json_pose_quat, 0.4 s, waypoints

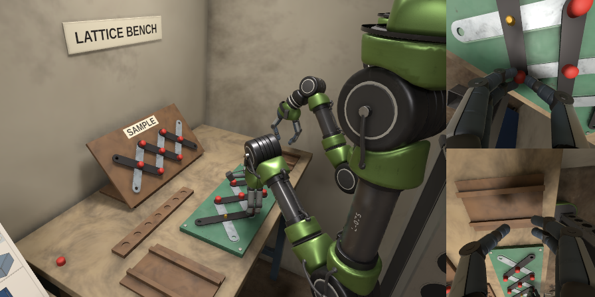R 374 -376 95, -1 0 -100, -100 -1 1, 35, tips 0 -26 145, 12 25 146, -12 26 147. L 347 19 30, -4 6 -100, 51 -86 -8, 9, tips 0 14 144, 12 -14 146, -12 -10 146. Base. Camera 119 702 613, 39 -79 -47, -88 -46 5
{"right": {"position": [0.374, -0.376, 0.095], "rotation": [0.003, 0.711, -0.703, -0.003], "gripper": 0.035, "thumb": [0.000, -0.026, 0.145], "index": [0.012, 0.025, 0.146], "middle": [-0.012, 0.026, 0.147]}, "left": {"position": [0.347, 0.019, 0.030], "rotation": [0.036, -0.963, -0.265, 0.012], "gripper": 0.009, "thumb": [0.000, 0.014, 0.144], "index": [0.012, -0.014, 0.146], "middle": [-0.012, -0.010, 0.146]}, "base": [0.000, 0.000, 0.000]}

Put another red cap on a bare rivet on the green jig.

{"right": {"position": [0.373, -0.376, 0.096], "gripper": 0.034, "index": [0.012, 0.024, 0.147], "middle": [-0.012, 0.025, 0.147]}, "left": {"position": [0.346, 0.019, 0.029], "rotation": [0.038, -0.963, -0.266, 0.013], "thumb": [0.000, 0.015, 0.144]}, "base": [0.000, 0.001, 0.000]}
